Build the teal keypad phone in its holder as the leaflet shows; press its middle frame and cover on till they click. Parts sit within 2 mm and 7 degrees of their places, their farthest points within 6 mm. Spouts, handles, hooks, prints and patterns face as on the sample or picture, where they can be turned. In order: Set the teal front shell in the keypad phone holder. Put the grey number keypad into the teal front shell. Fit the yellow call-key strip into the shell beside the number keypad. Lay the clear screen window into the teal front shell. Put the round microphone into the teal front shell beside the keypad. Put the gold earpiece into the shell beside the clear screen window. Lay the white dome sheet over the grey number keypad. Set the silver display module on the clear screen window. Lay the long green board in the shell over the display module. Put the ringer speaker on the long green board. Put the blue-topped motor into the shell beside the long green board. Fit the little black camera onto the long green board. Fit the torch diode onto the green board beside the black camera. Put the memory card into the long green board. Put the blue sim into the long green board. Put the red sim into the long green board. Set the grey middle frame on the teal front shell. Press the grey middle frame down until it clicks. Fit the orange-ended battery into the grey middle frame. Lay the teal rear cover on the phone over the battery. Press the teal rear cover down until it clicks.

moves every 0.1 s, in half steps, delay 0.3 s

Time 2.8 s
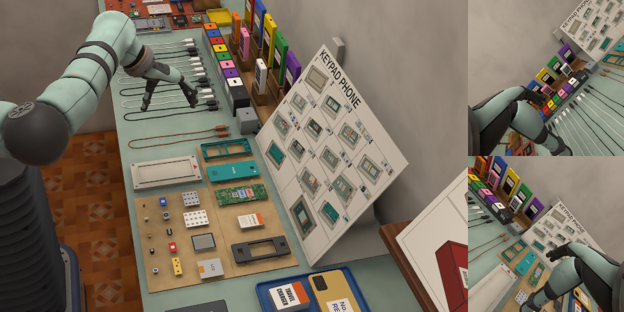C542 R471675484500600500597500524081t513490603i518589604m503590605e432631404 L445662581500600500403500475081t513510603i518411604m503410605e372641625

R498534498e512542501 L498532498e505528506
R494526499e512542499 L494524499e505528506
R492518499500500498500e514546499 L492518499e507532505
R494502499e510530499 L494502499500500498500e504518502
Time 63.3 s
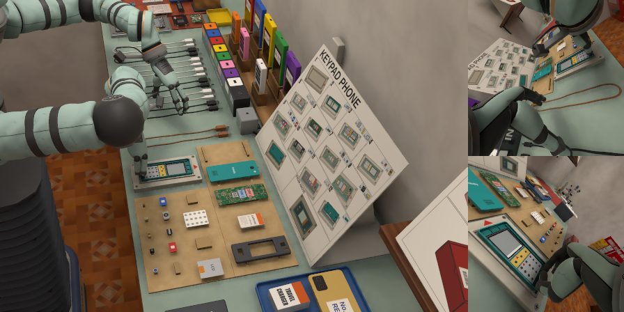C542 R453725486500600497523497403000t515532590i516545591m505537560e452654443 L464713537500600500425500566081t513510603i518411604m503410605e404684610

R498492500
R502486498
R517482488
R536482475
R561488461498500500500
R580496451e495496462
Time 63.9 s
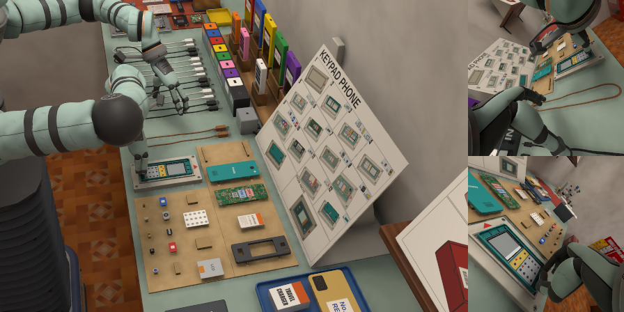C542 R455723485500600497523497403000t515532590i516545591m505537560e451652442 L464713537500600500425500566081t513510603i518411604m503410605e404684610

R588502446498498498500e497508462
R584508446e497510470
R566516456
R546520470
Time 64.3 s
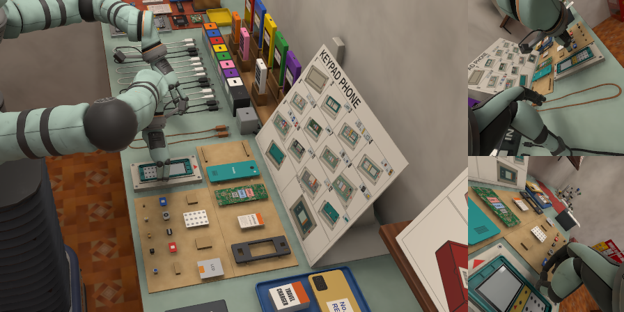C542 R471722475500600496524496403000t515532590i516545591m505537560e450651434 L464713537500600500425500566081t513510603i518411604m503410605e403684610

R523518484
R506512495
R498508500
R496504500500500498500
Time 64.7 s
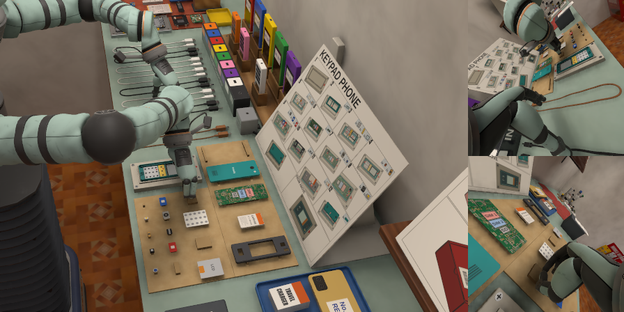C542 R483727468500600495524496403000t515532590i516545591m505537560e450653431 L464713537500600500425500566081t513510603i518411604m503410605e403684610

hold
R498498500
hold
hold
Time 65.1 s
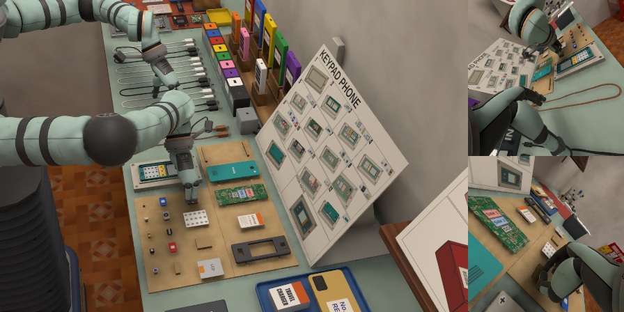C542 R483729468501600495524495403000t515532590i516545591m505537560e450654431 L464713537500600500425500566081t513510603i518411604m503410605e403683610

Rt500501499i500500501
Rt500501500i500500501
Rt500499500i500501500
Rt500498500i500501499
R498494500498500500500t500497500i500502499
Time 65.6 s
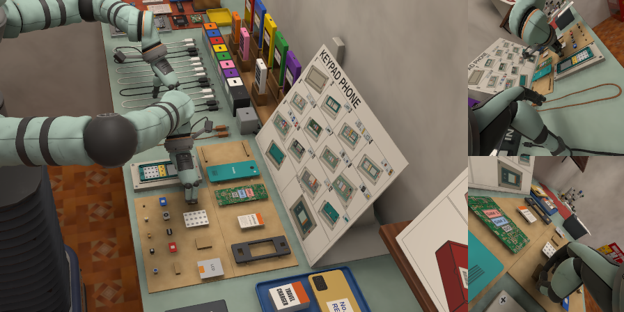C542 R483729468501600495524495403000t515533590i516545592m505537560e450654431 L464713537500600500425500566081t513510603i518411604m503410605e403683610

R498488500i500504500m500500501
R498482500m500500502
R496478498i499503500
R494478499
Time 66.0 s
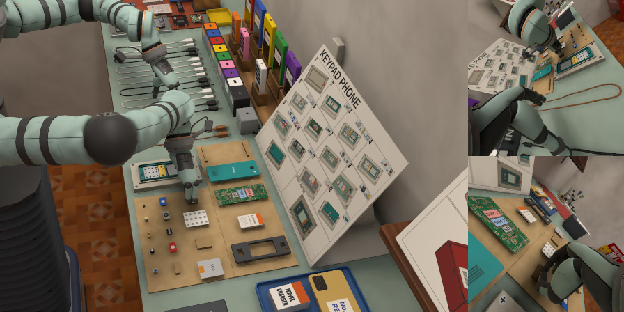C542 R483728468501600494524494403000t515530590i516547591m505537560e450654432 L464713537500600500425500566081t513510603i518411604m503410605e403683610

R492478499m500500501
R492486499
R496494498
hold
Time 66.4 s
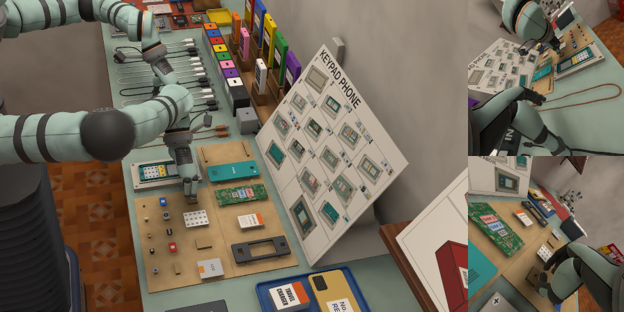C542 R482723468501600495524494403001t515530590i515550591m505537562e449651431 L464713537500600500425500566081t513510603i518411604m503410605e403683610

hold
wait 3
R504508502
R510522503
R508522501
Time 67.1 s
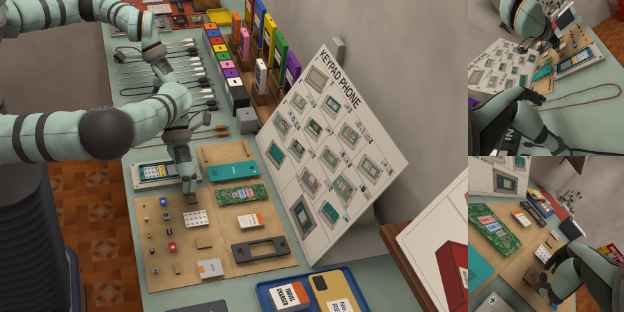C542 R481723468501600494524494403001t515529590i515550591m505537562e449651431 L464713537500600500425500566081t513510603i518411604m503410605e403683610

R502516500
R498508500
R498504498
R498500498
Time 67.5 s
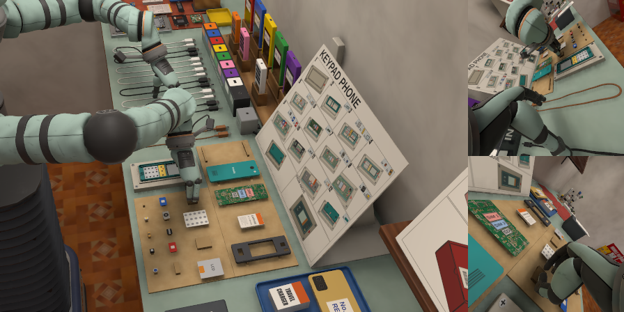C542 R483728468501600494524494403001t515529590i515550591m505537562e450654432 L465713537500600500425500566081t513510603i518411604m503410605e403683610

hold
hold
hold
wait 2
Rt500505500i501496500
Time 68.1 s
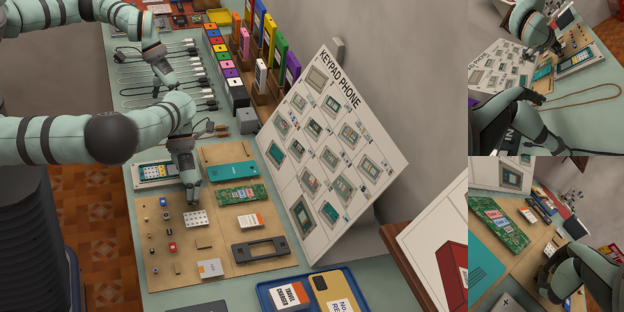C542 R483729468501600494524494403001t515529590i515550591m505537562e451654432 L464713537500600500425500566081t513510603i518411604m503410605e403683610

hold
Ri501496500
Rt500503500i500496500
Rt500499500i499500500
Ri500499499m500500499
Rt500500499m500500498
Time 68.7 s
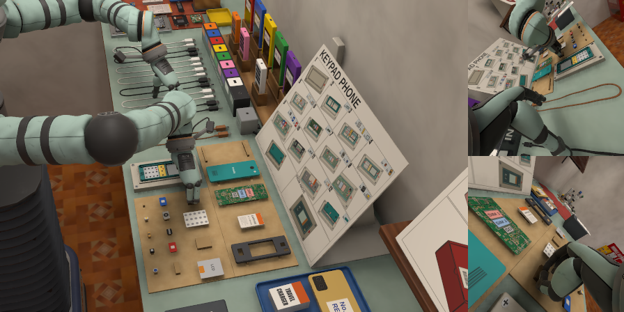C542 R483729468501600494524494403000t515533590i516547592m505537562e451654432 L464713537500600500425500566081t513510603i518411604m503410605e403683610

Rt500501499i500498499
Rm500500498
hold
hold
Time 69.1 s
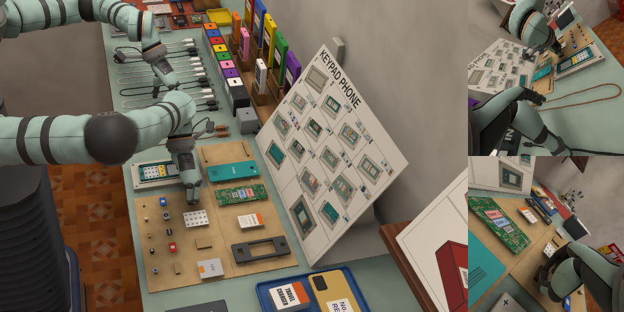C542 R483729468501600494524494403000t515533590i516546591m505537561e451654432 L464713537500600500425500566081t513510603i518411604m503410605e403683610

R498496500
R498494500
hold
R498492498
R498484498
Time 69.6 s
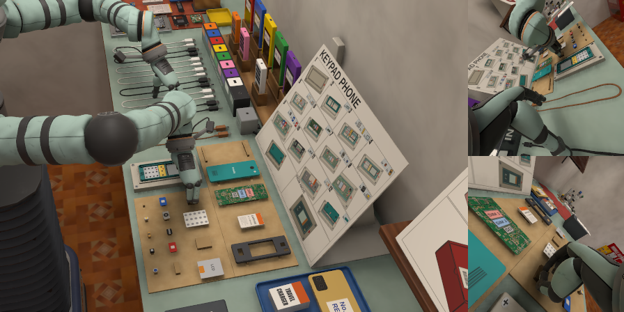C542 R483729468501600494524494403000t515533590i516546591m505537560e451654432 L464713537500600500425500566081t513510603i518411604m503410605e403683610

R494476503
R479466512502500500500
R460458522
R433470536502500498500
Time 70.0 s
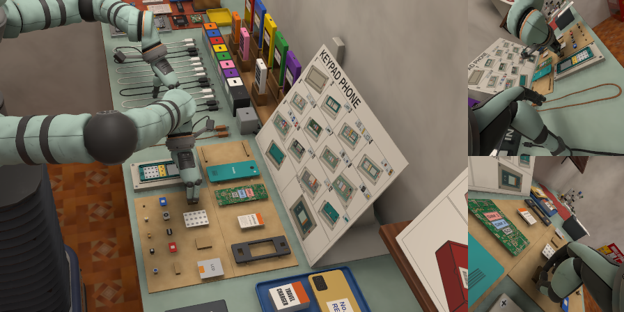C542 R483727468501600494524494403000t515533590i516546591m505537560e450652432 L464713537500600500425500566081t513510603i518411604m503410605e403683610

R414490550
R406502554
R408510552502502502500e512524545
R425518541e513536535
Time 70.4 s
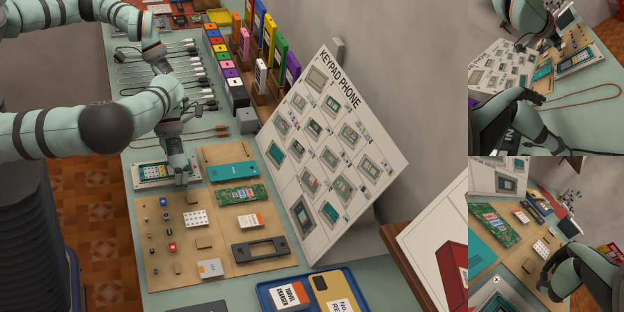C542 R472720474502600496524496403000t515533590i516546591m505537560e450648435 L464713537500600500425500566081t513510603i518411604m503410605e403683610

R450522526
R473514514502500500500
hold
hold
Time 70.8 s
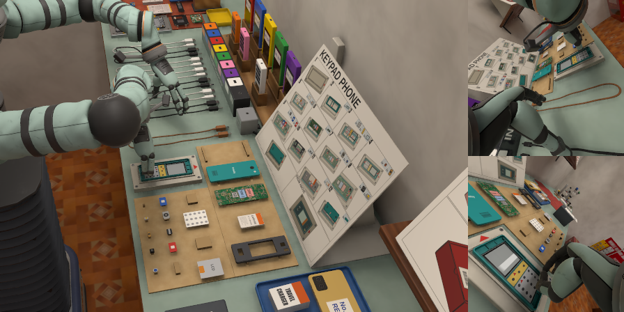C542 R455724485502600497524496403000t515533590i516546591m505537560e452654443 L464713537500600500425500566081t513510603i518411604m503410605e404684610

hold
hold
hold
hold
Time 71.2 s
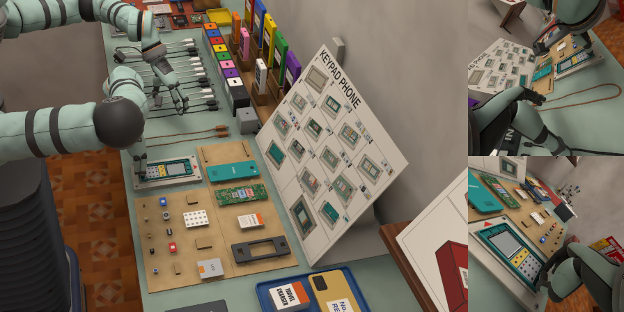C542 R453725486502600498524497403000t515533590i516546591m505537560e452655443 L464713537500600500425500566081t513510603i518411604m503410605e403684610

R498500500498500504500
R498502500499500506500
R498504500
R498504498
R498502498
R498500498
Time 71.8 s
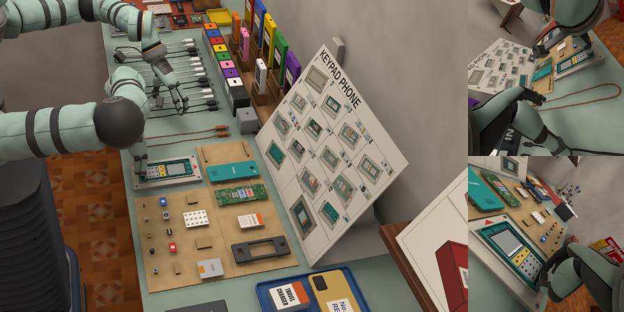C542 R453726486500600497524497403000t515533590i516546591m505537560e452655444 L464713537500600500425500566081t513510603i518411604m503410605e403684610

R498500498
hold
hold
hold
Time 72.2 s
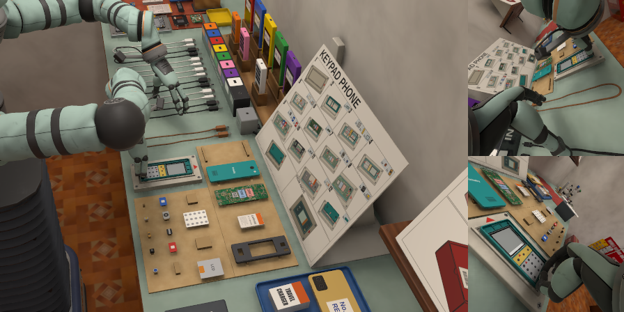C542 R453727486499600497524497403000t515533590i516546591m505537560e452656444 L464713537500600500425500566081t513510603i518411604m503410605e403684610

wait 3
Rt500501500i500499500
Rt500499500i500499500
Ri500501500
Rt500498500i500502500
